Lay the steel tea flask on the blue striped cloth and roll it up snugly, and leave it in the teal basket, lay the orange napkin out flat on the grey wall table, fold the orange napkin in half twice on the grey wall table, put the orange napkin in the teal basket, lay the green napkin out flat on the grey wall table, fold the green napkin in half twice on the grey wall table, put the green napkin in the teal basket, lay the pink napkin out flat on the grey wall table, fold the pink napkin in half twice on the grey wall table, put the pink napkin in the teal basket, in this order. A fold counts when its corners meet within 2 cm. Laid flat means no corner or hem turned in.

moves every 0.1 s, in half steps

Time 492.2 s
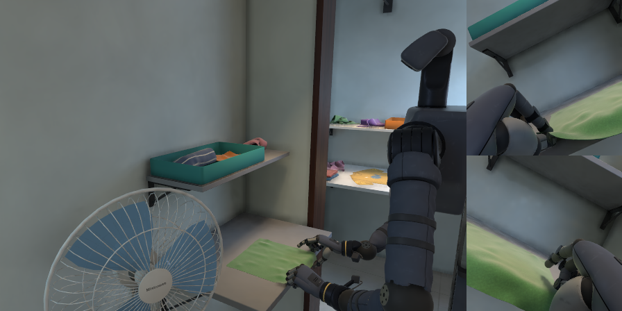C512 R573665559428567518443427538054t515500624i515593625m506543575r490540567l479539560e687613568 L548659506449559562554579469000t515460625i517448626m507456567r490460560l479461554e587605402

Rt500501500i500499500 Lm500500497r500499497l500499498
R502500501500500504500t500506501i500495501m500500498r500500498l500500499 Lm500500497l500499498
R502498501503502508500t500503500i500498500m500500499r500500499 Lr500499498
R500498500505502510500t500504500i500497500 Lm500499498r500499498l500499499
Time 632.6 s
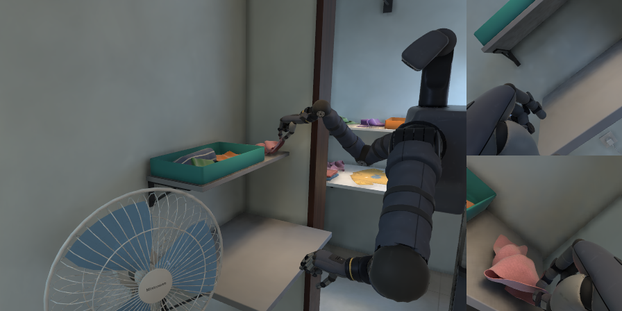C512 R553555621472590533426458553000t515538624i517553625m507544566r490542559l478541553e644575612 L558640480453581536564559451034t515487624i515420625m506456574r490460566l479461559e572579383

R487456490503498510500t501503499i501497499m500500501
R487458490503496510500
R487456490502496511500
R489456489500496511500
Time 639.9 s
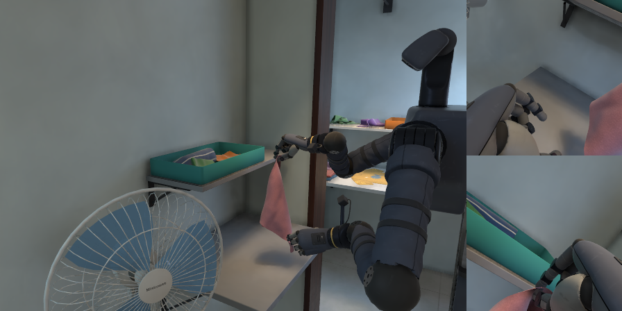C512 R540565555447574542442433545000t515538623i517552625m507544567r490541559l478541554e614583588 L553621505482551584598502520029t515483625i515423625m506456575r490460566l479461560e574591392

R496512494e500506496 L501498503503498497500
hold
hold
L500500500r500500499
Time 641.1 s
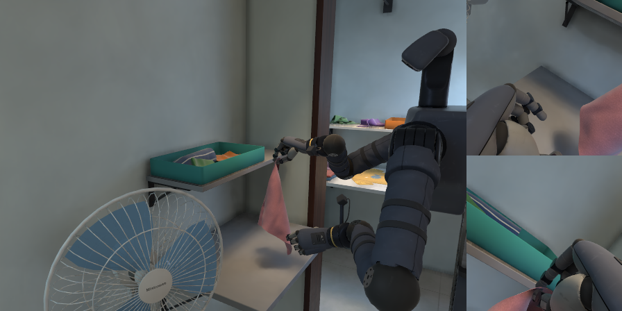C512 R540567555447574541441433546000t515538623i517552625m507544567r490541559l478541554e614583588 L553621506482550585598500521029t515484624i515423625m506456575r490460566l479461560e574592392

hold
R500500500
hold
hold
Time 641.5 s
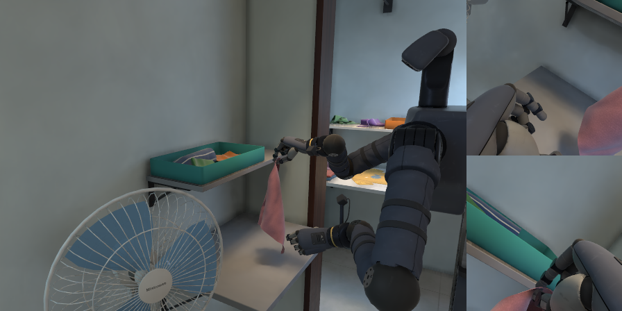C512 R540567555447574541442433546000t515538623i517552625m507544567r490541559l478541554e614584588 L553621506482550585598500521029t515484624i515423625m506456575r490460566l479461560e574592392

hold
hold
hold
hold
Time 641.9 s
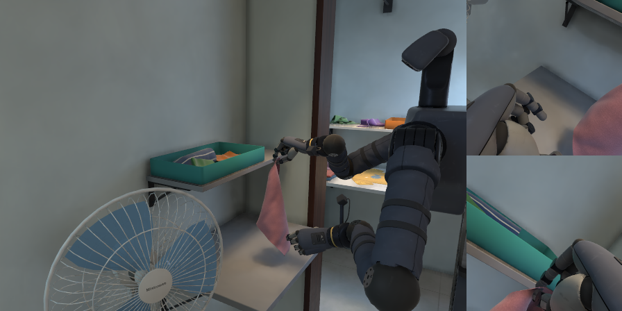C512 R540567555447574541442433546000t515538623i517552625m507544567r490541559l478541554e614584588 L553621506482550585598500521029t515484624i515423625m506456575r490460566l479461560e574592392

hold
hold
hold
hold
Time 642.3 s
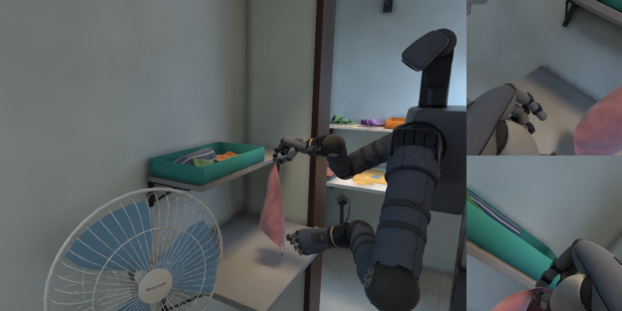C512 R540567555447574541442433546000t515538623i517552625m507544567r490541559l478541554e614584588 L553621506482550585598500521029t515484624i515423625m506456575r490460566l479461560e574592392

hold
hold
hold
hold
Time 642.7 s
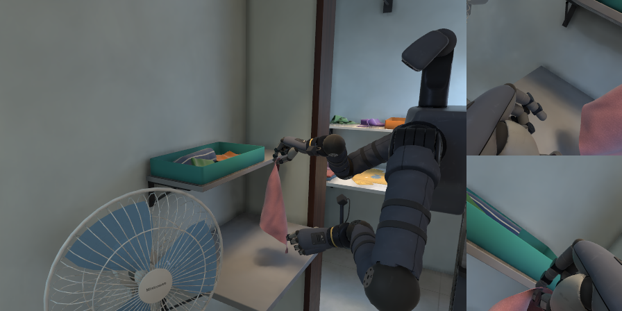C512 R540567555447574541441433546000t515538623i517552625m507544567r490541559l478541554e614584588 L553621506482550585598500521029t515484624i515423625m506456575r490460566l479461560e574592392

hold
hold
hold
hold
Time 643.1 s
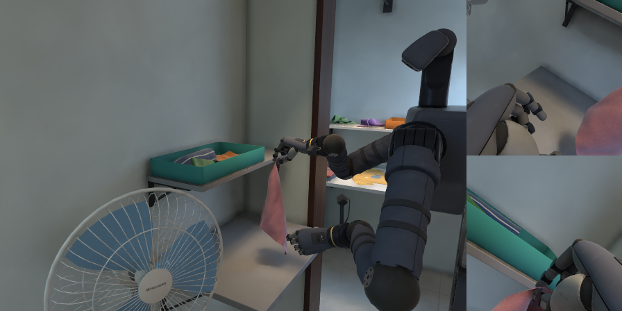C512 R540567555447574541442433546000t515538623i517552625m507544567r490541559l478541554e614584588 L553621506482550585598500521029t515484624i515423625m506456575r490460566l479461560e574592392

hold
hold
hold
hold
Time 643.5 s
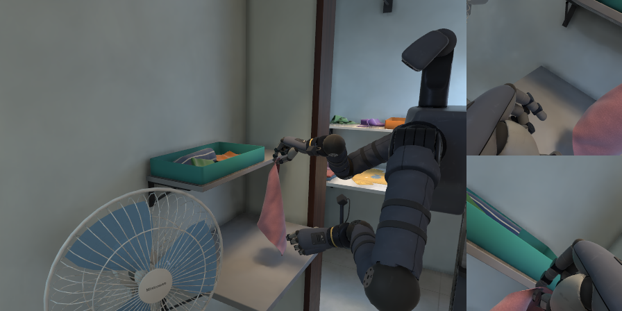C512 R540567555447574541442433546000t515538623i517552625m507544567r490541559l478541554e614584588 L553621506482550585598500521029t515484624i515423625m506456575r490460566l479461560e574592392

hold
hold
hold
hold
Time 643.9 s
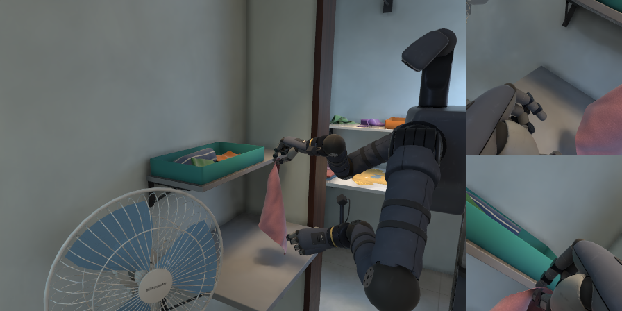C512 R540567555447574541442433546000t515538623i517552625m507544567r490541559l478541554e614584588 L553621506482550585598500521029t515484624i515423625m506456575r490460566l479461560e574592392

hold
hold
hold
hold
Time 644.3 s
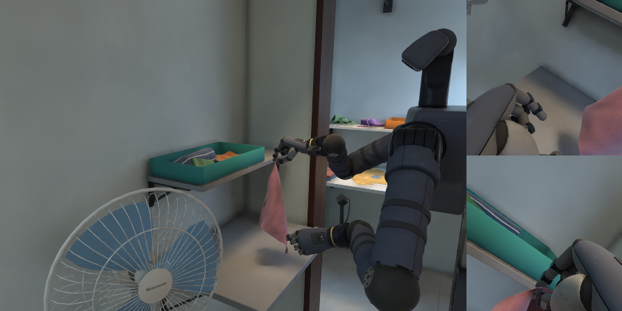C512 R540567555447574541442433546000t515538623i517552625m507544567r490541559l478541554e614584588 L553621506482550585598500521029t515484624i515423625m506456575r490460566l479461560e574592392

hold
hold
hold
hold
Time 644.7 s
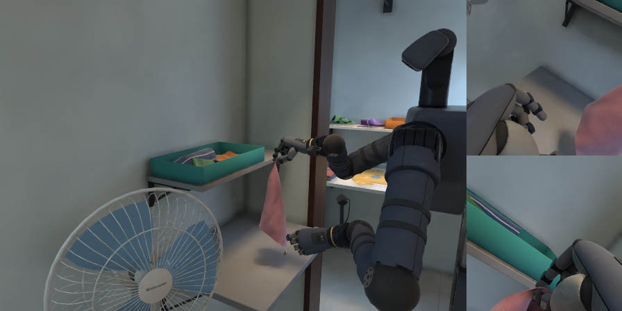C512 R540567555447574541442433546000t515538623i517552625m507544567r490541559l478541554e614584588 L553621506482550585598500521029t515484624i515423625m506456575r490460566l479461560e574592392

hold
hold
hold
hold
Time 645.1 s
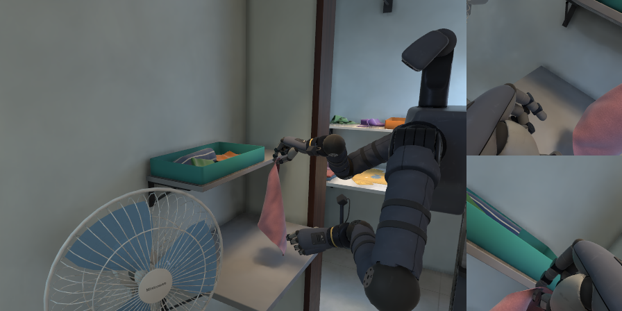C512 R540567555447574541442433546000t515538623i517552625m507544567r490541559l478541554e614584588 L553621506482550585598500521029t515484624i515423625m506456575r490460566l479461560e574592392

hold
hold
hold
hold
